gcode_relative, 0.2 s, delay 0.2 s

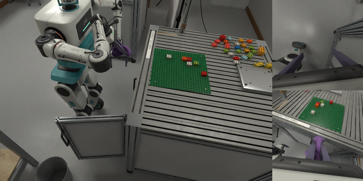R 380 10 1069, 57 17 -80, 29 -96 0, 18. L 235 331 623, 0 1 -100, 92 40 0, 128. Base. Camera 610 -864 1790, -10 62 -77, 97 22 5

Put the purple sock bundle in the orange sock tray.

T1 G91 G1 X0.0 Y-0.1 Z-9.1 A0.0 B0.0 C0.0 S9.8
T2 G91 G1 X0.0 Y0.3 Z-7.6
